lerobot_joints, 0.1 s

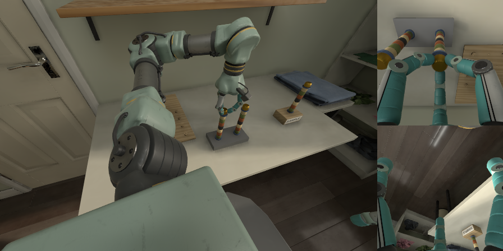R joints 117 18 -103 100 -96 98 138, 451 -33 227, 0 0 -100, 0 100 0, 142, tips 0 -82 147, 71 41 147, -71 41 147. L joints 126 81 -110 122 -121 125 -157, 344 418 199, 0 0 -100, -90 -43 0, 20, tips 0 17 147, 16 -9 146, -16 -9 146. Torso joints 253. Base. Head 67 46. Camera 56 77 550, 26 64 -72, 92 -38 0
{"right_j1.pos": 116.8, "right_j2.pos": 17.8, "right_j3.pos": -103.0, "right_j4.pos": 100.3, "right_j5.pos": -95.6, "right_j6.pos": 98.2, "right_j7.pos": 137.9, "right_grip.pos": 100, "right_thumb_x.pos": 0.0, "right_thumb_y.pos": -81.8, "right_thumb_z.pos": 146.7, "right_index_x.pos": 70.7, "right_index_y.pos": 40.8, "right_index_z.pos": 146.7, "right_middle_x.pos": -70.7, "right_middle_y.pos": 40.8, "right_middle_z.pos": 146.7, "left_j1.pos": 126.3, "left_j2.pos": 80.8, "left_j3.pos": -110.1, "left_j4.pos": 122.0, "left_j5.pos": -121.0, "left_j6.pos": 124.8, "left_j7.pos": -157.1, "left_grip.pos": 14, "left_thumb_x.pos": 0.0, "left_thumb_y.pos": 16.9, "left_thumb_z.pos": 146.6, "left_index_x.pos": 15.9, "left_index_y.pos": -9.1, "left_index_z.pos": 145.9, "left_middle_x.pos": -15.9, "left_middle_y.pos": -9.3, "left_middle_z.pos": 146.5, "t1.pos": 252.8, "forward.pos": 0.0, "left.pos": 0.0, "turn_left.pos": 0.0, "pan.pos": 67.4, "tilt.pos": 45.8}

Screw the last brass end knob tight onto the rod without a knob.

{"right_j1.pos": 116.8, "right_j2.pos": 17.8, "right_j3.pos": -103.0, "right_j4.pos": 100.4, "right_j5.pos": -95.6, "right_j6.pos": 98.2, "right_j7.pos": 137.9, "right_grip.pos": 100, "right_thumb_x.pos": 0.0, "right_thumb_y.pos": -81.8, "right_thumb_z.pos": 146.7, "right_index_x.pos": 70.7, "right_index_y.pos": 40.8, "right_index_z.pos": 146.8, "right_middle_x.pos": -70.7, "right_middle_y.pos": 40.8, "right_middle_z.pos": 146.8, "left_j1.pos": 126.6, "left_j2.pos": 80.7, "left_j3.pos": -110.4, "left_j4.pos": 122.2, "left_j5.pos": -121.1, "left_j6.pos": 124.8, "left_j7.pos": -164.7, "left_grip.pos": 4, "left_thumb_x.pos": 0.0, "left_thumb_y.pos": 6.1, "left_thumb_z.pos": 141.7, "left_index_x.pos": 4.4, "left_index_y.pos": -1.7, "left_index_z.pos": 139.9, "left_middle_x.pos": -1.9, "left_middle_y.pos": -0.3, "left_middle_z.pos": 139.5, "t1.pos": 252.8, "forward.pos": 0.0, "left.pos": 0.0, "turn_left.pos": 0.0, "pan.pos": 67.3, "tilt.pos": 45.8}
